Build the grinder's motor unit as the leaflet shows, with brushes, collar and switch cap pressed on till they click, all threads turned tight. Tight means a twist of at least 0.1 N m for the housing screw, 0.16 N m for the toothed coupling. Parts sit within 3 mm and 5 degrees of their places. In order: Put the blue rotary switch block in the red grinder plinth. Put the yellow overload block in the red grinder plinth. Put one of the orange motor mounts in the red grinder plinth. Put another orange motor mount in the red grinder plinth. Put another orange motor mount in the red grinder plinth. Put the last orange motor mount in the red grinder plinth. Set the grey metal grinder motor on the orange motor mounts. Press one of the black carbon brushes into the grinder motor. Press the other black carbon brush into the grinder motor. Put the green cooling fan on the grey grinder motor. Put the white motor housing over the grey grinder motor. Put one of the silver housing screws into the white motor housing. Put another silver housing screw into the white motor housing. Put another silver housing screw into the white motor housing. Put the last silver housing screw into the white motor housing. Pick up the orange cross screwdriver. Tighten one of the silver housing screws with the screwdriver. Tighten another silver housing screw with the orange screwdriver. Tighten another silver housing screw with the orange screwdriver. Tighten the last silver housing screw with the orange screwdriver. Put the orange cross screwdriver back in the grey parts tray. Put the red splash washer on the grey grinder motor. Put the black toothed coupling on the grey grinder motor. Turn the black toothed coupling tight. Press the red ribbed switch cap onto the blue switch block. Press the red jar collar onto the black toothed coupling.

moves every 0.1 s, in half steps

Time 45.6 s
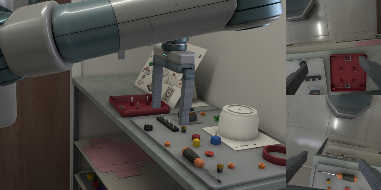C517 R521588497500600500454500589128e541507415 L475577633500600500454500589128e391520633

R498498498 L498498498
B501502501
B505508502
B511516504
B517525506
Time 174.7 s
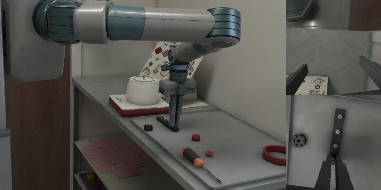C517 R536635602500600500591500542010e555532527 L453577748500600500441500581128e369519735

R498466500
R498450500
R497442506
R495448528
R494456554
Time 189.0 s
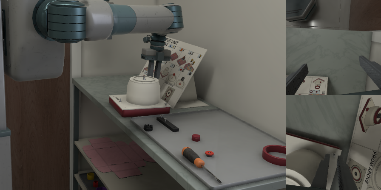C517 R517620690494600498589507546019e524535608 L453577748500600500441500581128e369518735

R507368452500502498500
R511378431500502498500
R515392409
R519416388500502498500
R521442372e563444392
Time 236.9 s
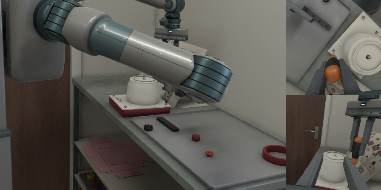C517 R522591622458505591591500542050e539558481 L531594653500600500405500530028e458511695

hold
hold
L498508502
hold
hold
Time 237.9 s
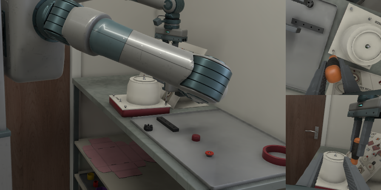C517 R522591622458505591591500542050e540558481 L531594652500600500428500569028e458513695

L498506498500648500500e506526501
L496506497500650500500
L496506497500650500500
L496506497500650500500e504526503
L494506499500650500500
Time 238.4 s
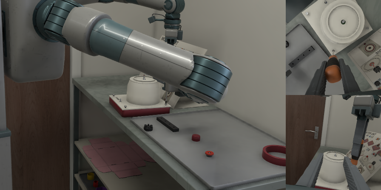C517 R522591622458505591591500542050e540558481 L531594652500600501519499598028e459517696

L494506499500648500500
L494506499500648500500e501526504
L494506501500648500500
L494506501500650500500e502520502
L494506501500650500500
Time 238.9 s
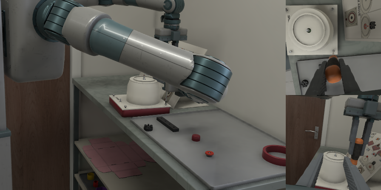C517 R522591622458505591591500542050e540558481 L531594652500600500593500538028e459521697

L493506503500650500500e499518504
L493506503500650500500
L493506503500648500500
L495506503500648500500e499520504
L495506503500648500500
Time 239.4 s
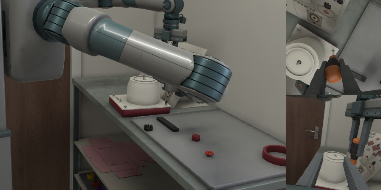C517 R522591622458505591591500542050e540558481 L530594652500600500582500443028e458523698

L495506505500650500500e500512502
L497506504500650500500
L497506504500650500500
L497504504500640500500
L497496504500590500500e500504500
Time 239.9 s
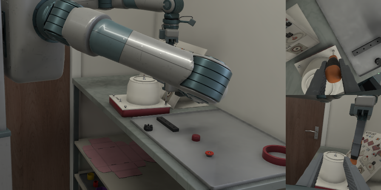C517 R522591622458505591591500542050e540558481 L530594652500600500497500400028e458525698

L497488504498528500500
L497488504498456500500
L494488499500404498500
L492492497500370498500e503486496
L496494497500356500500e503486494
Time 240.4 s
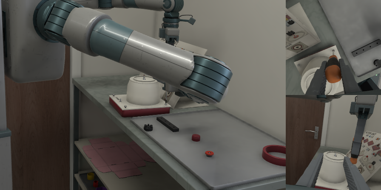C517 R522591622458505591591500542050e540558481 L530593652500600500520500402028e458524699

L499496496500350500500
L501498496500348500500
L498498498500346500500e505492493
L498498498500346500500
L498496500500346500500e503484492
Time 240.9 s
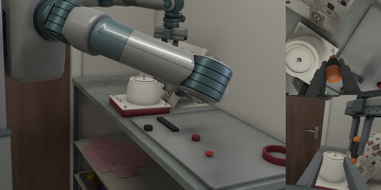C517 R522591622458505591591500542050e539558481 L531593652500600500594500467028e458522698

L498498502498346500500
L502498500500346500500e504484491
L502498500500346500500
L500496500500346500500e504484491
L498498502500346500500
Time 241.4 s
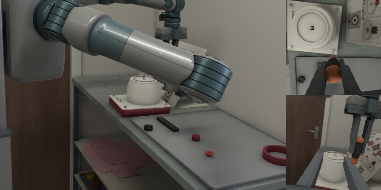C517 R522591622458505591591500542050e539558481 L531593652500600500576500565028e459518697

L500498502500346500500e499482494
L497496506498348500500
L497496506498348500500
L498498502500346500500e499482494
L498498502500346500500
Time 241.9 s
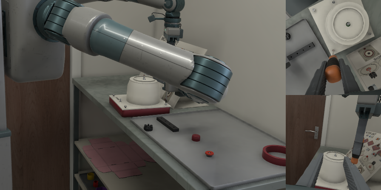C517 R522591622458505591591500542050e540558481 L531593652500600500483500598028e458515696

L496498501500346500500e502476490
L498496502500346500500
L495500503500354500500
L496506501500388500500e499488494
L494516501500428498500
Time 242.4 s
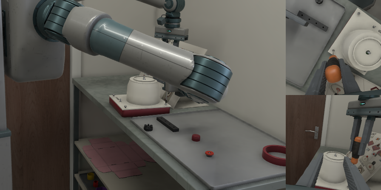C517 R522591622458505591591500542050e539558481 L531593653500600500408500539028e458510695

hold
hold
hold
L497506504498498500500
hold
